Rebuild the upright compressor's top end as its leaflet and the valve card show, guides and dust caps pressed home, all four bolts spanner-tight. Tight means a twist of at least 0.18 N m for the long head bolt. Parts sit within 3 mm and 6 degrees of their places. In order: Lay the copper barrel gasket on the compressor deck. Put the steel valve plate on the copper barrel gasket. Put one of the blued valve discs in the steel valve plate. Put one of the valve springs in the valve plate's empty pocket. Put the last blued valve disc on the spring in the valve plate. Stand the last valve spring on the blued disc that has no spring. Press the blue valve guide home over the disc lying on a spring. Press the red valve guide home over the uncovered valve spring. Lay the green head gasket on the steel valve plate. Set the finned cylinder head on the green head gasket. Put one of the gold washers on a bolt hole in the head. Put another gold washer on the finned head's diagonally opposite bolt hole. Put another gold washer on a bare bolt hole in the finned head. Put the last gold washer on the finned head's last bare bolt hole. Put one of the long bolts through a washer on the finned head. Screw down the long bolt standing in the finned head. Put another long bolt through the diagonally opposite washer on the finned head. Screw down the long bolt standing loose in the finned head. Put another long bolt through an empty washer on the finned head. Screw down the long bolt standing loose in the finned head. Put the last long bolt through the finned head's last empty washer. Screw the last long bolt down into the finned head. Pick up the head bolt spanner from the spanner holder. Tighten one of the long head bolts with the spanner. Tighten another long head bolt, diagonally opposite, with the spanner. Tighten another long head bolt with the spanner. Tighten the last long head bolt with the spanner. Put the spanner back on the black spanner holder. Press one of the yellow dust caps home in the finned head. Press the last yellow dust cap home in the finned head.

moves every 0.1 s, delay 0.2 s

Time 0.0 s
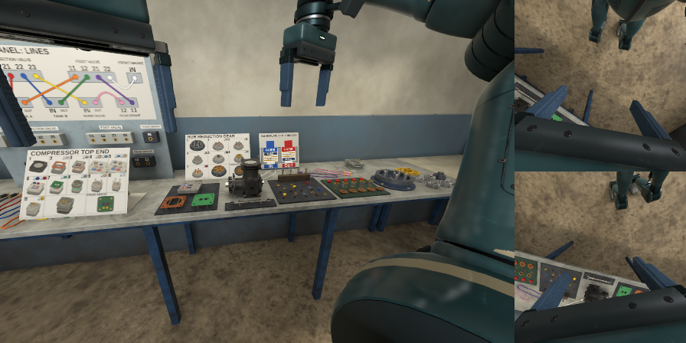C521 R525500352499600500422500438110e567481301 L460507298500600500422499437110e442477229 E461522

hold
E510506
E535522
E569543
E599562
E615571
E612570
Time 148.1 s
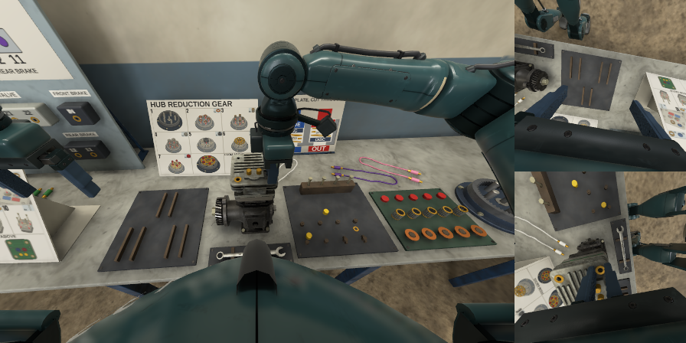C545 R507572318500600500506500400016e581524309 L410562298500600500400500500110e365535245 E500546

hold
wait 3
R500489500
R503477500500499500505
R516473500500494500500
R532478499500488500500
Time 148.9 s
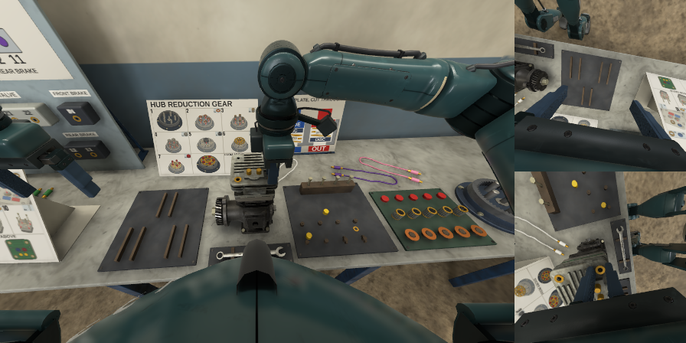C545 R507570318500600500506500400019e581524309 L410562298500600500400500500110e365535245 E500546

R544490499500483500500e539500482
R550502499500481500500
R550516499499479500500
R547526499500479499500
R542534499500479499500
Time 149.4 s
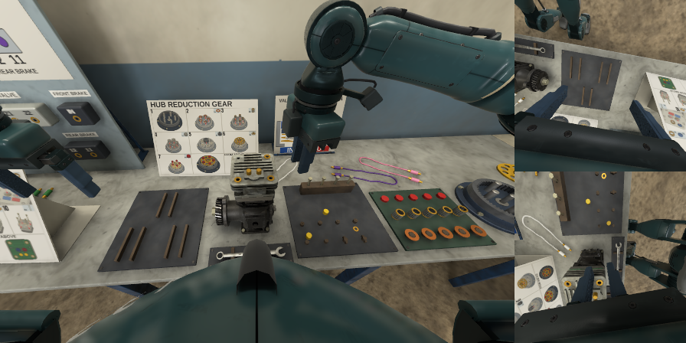C545 R527563318499600500532501405024e601525300 L410562298500600500400500500110e365535245 E500546

R539537498500479500500
R538539499500480500500
R538539499500480500500e527516469
R537539499500480500500e525513467
R538538499500480500500e522512467
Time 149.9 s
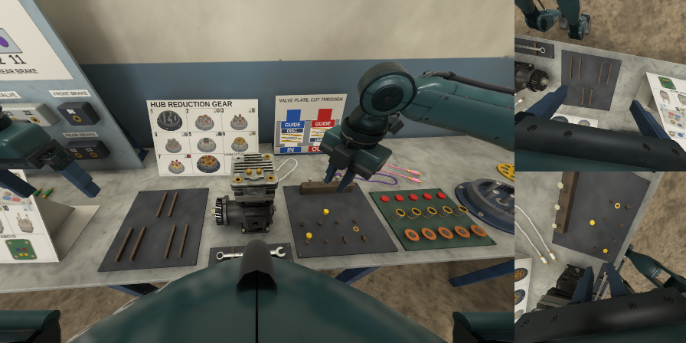C545 R546580317499600500562500421024e615535288 L410562298500600500400500500110e365535244 E500546

R538538499500480499500e519510469
R538539499500480499500
R537539499500480500500
R536539499501480500500
R529541499501484500500
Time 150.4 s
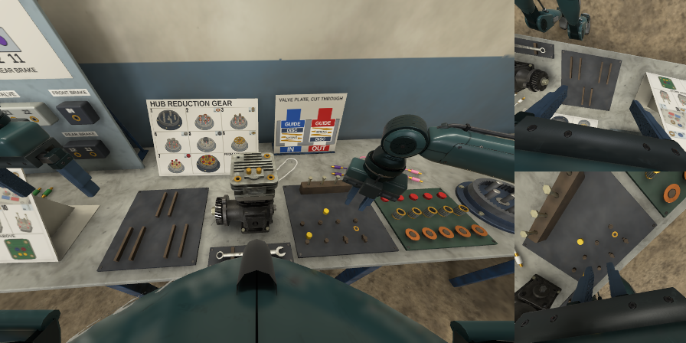C545 R566600317500600500586500449024e626540271 L410562298500600500400500500110e365535245 E500546

R521542499500489500500
R511536500500494500500
R504527500
R500515500
hold
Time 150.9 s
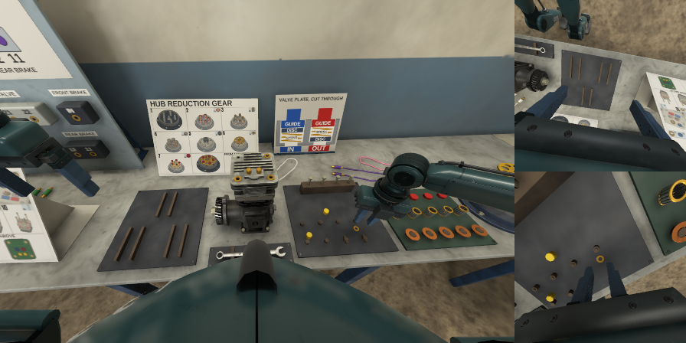C545 R580621317500600500596500471024e629545264 L410561298500600500400500500110e365535245 E500546

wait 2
R500500500
R500501500
R499507500
R498513500
R498516499
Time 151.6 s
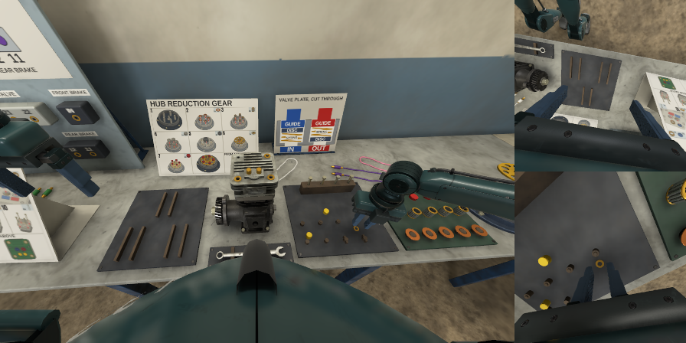C545 R580625317500600500596500471024e629546264 L410562298500600500400500500110e365535245 E500546

R499514499
R500509500
hold
hold
R500501500500500500489
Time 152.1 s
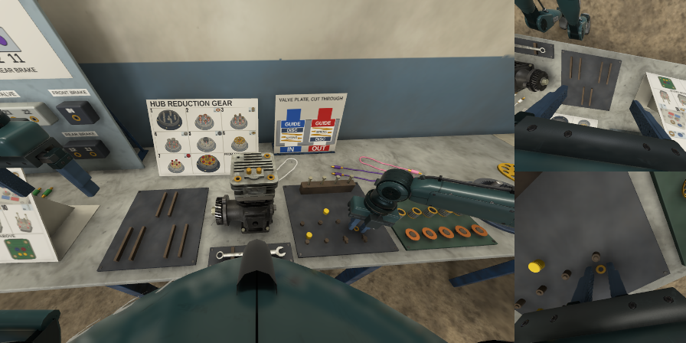C545 R579631317500600500596500471024e628548266 L410562298500600500400500500110e365535245 E500546

hold
hold
hold
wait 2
R500489500
R500476500
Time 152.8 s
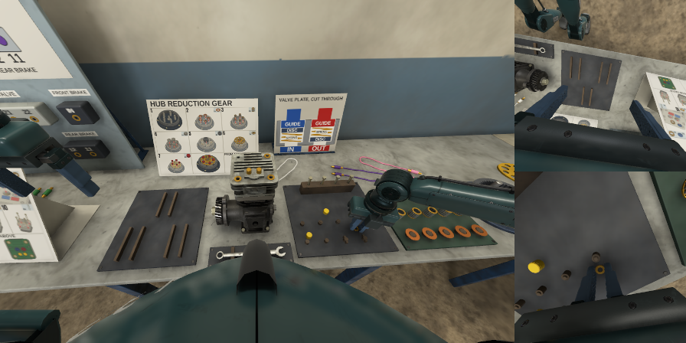C545 R579631317500600500596500471016e628548266 L410562298500600500400500500110e365535245 E500546

R496463501500502500500e503486496
R490457502500504500500
R481455504500508500500
R472457506500513500500
R466458508500515500500
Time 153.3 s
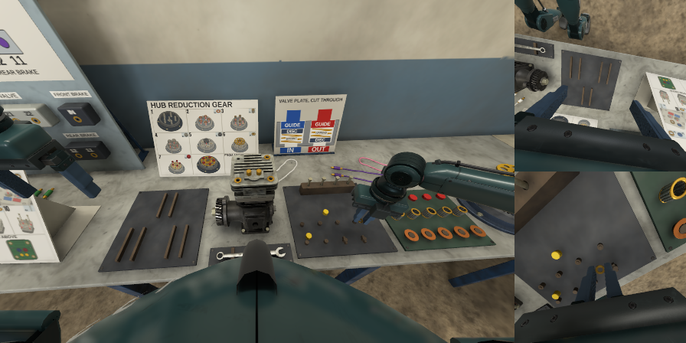C545 R577616317500600500595500467016e629545265 L410563298500600500400500500110e365535244 E500546

R464458508499516500500
R464459508499516500500
R464459508500516500500e480486533
R464459508500517500500e478483533
R463459508500517500500e475482532 Le500500500
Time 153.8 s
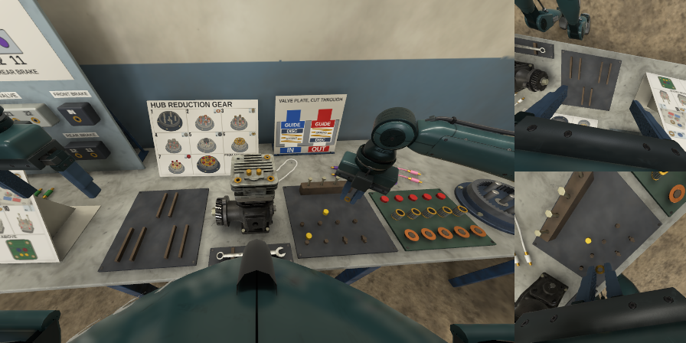C545 R559594321500600500582500443016e623541278 L410563298500600500400500500110e365535244 E500546

R463459508500516500500
R463460508500516500500
R461462508499517500500
R458466509500518500500
R453474510500518500500e457480526
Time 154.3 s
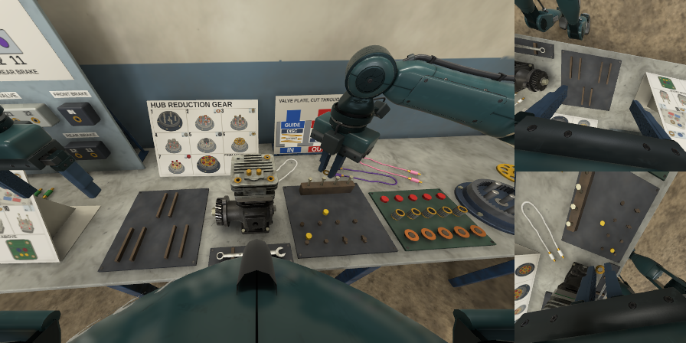C545 R537570325500600500558500419016e605530297 L410563298500600500400500500110e365535244 E500546

R449482511500517501500e455482523
R447491511500517501500
R446497511500517500500
R445500512501516500500
R446501512501516500500
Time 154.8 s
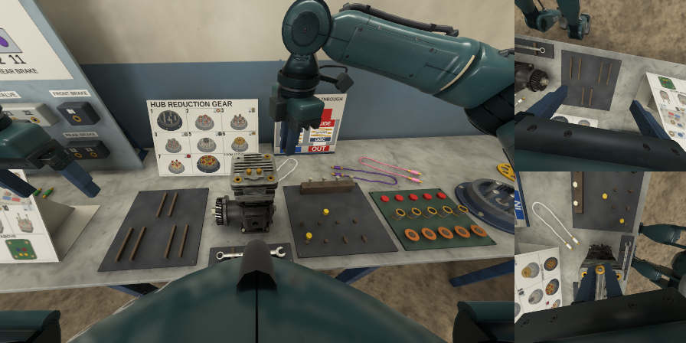C545 R510561330500600499530499405016e580522309 L410562298500600500400500500110e365535245 E500546

R450504511501515501500e453495507
R458509509501513501500
R474515506501508501500
R490518503500503500500
R499512501
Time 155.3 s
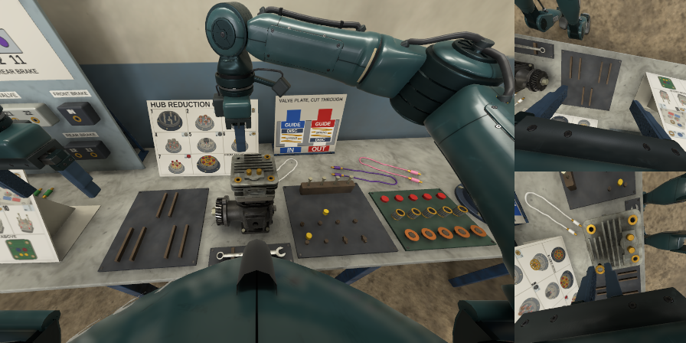C545 R487565335500600500506500400016e558521313 L410562298500600500400500500110e365535245 E500546

hold
hold
hold
R501506501
R501510500
R501511500
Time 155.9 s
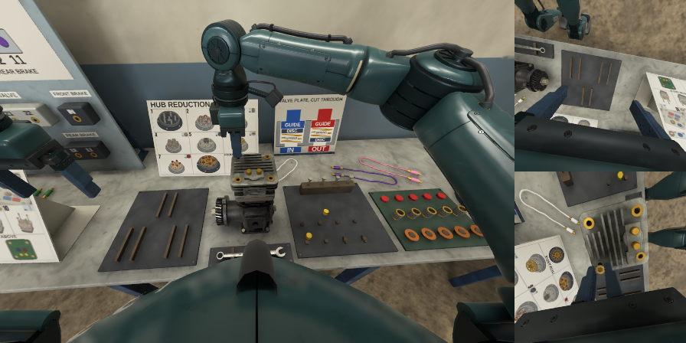C545 R486568335500600500506500400016e558523313 L410562298500600500400500500110e365535244 E500546

R500509500
hold
hold
hold
R500500499
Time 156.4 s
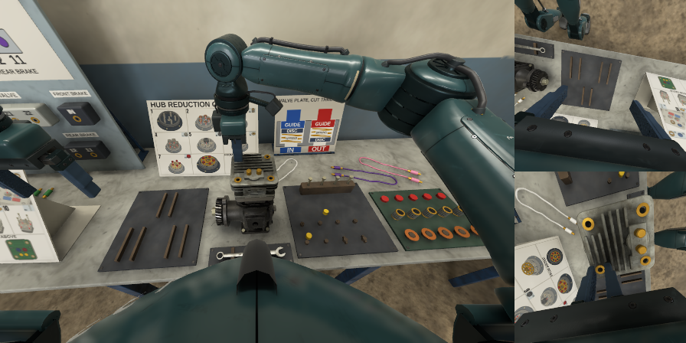C545 R487572335500600500506500400016e558525314 L410562298500600500400500500110e365535244 E500546

hold
hold
hold
R500500500500500500503
hold
hold
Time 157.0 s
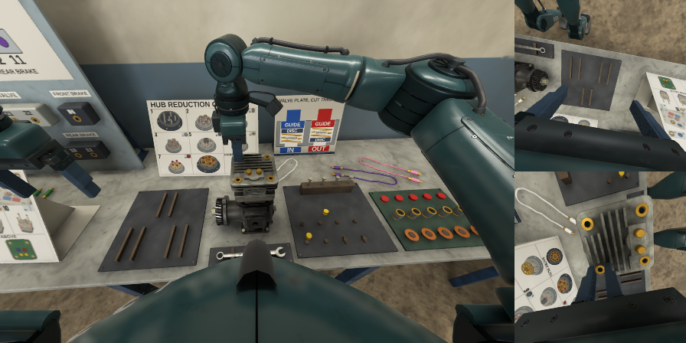C545 R487572335500600500506500400019e558525314 L410562298500600500400500500110e365535244 E500546

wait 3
R500489499
R503478500500500500505
R514473503
R528476509e522488496
R541486514e533493495
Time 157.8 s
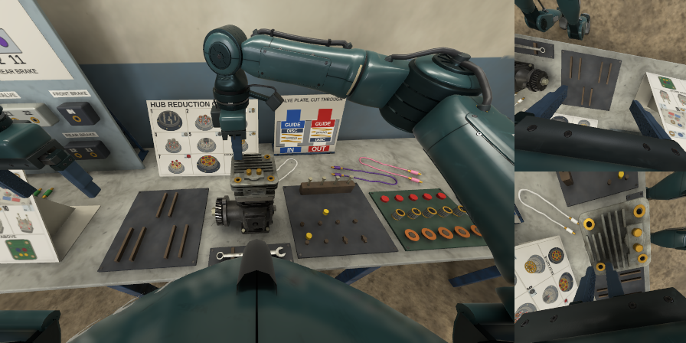C545 R488566335500600500506500400024e560522313 L410562298500600500400500500110e365535245 E500546

R548495516e538499494
R551501516
R551504516
R549510515
R546519514
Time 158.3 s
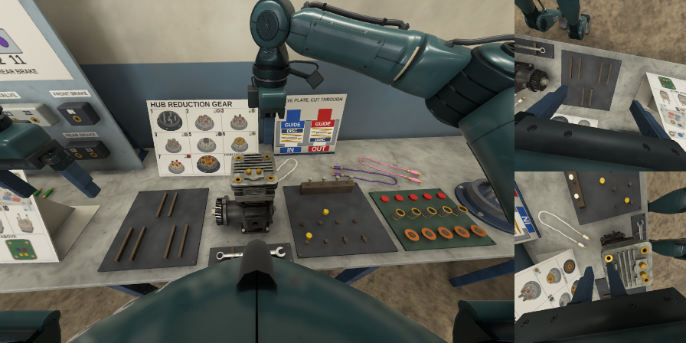C545 R510562343500600500506500400024e579522310 L410562298500600500400500500110e365535244 E500546

R541530513
R535538511e523517492
R529543509e520518492
R526545508e518521492
R525546508e514520493
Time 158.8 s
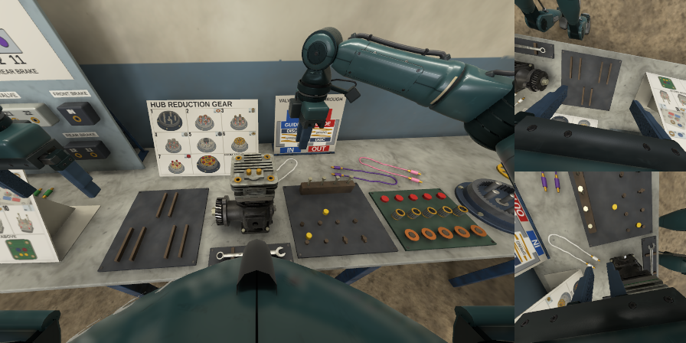C545 R532576350500600500506500400024e593531305 L410562298500600500400500500110e365535244 E500546

R524547508500500500500
R521545507
R518541506
R511534503
R504524501
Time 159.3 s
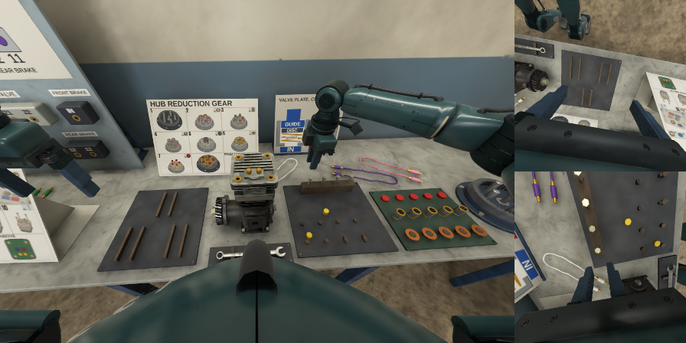C545 R543597354500600500506500400024e599539302 L410562298500600500400500500110e365535245 E500546

R500512500
R500504500
hold
hold
R499504500500499500500
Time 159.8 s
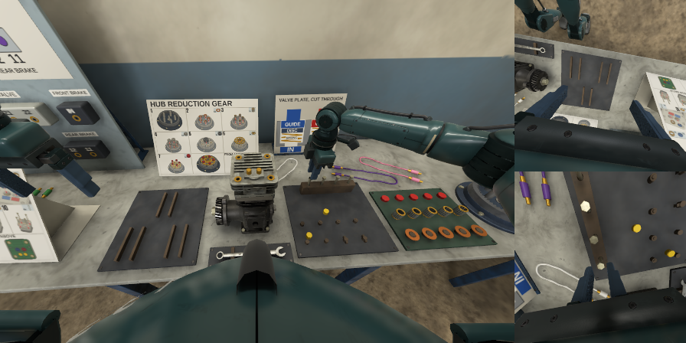C545 R547608354500600500506500400024e599544302 L410562298500600500400500500110e365535245 E500546

R498509499
R499511499
R500509500
R500506500
hold
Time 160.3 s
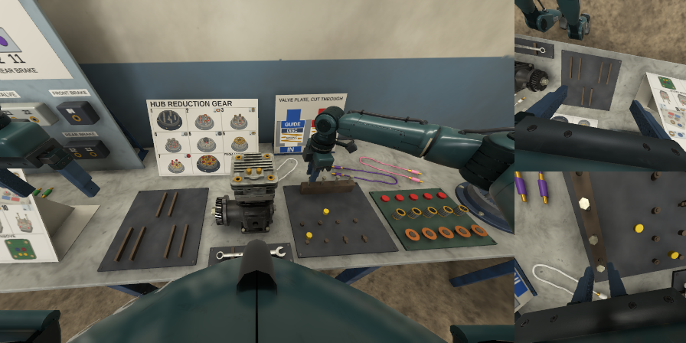C545 R546612354500600500507500400024e599546302 L410562298500600500400500500110e365535245 E500546

hold
hold
R500500500500500500476
hold
hold
hold
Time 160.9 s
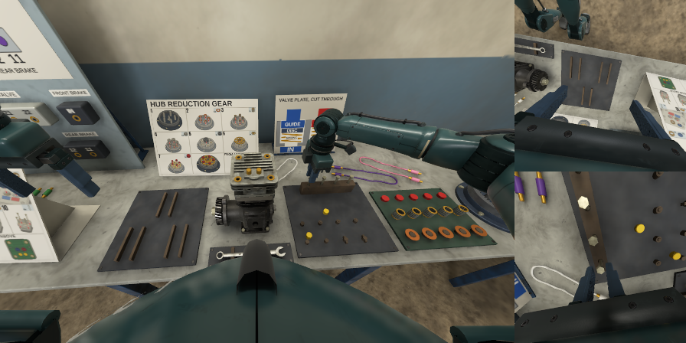C545 R546612354500600500507500400013e599546302 L410562298500600500400500500110e365535245 E500546

hold
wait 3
R500488500
R500476500500499500500e502487500
R499464499500498500500e502482500
R498457499500495500500e502480500
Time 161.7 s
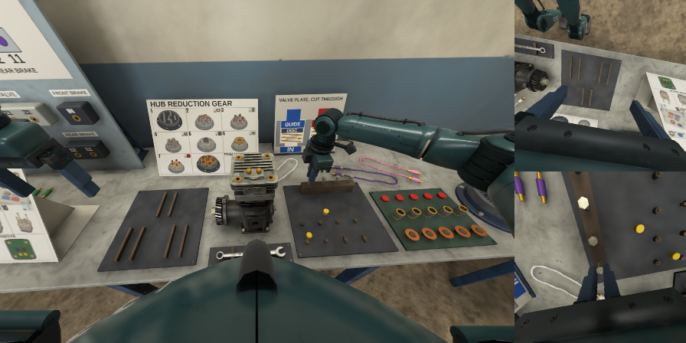C545 R546609354500600500507500400012e599544301 L410562298500600500400500500110e365534245 E500546

R494453496500489500500e501479501
R490452494500481500500e497479502
R486450491500473500500e495478503 Le500500501
R483451489500467500500e492479504
R481450489500465500500e489478505
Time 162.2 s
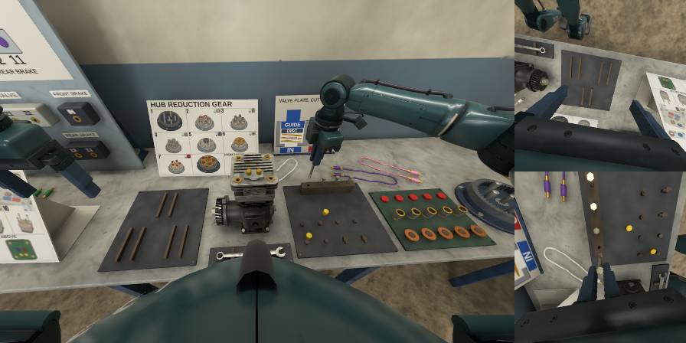C545 R543586352500600501528501404012e599533302 L410562298500600500400500500110e365534245 E500546

R481451488499464500500e489480504
R480450488500463500500e487478504
R480452487500463500500e484475504
R476458485500463500500e484470501
R472464482500462500500e482465499
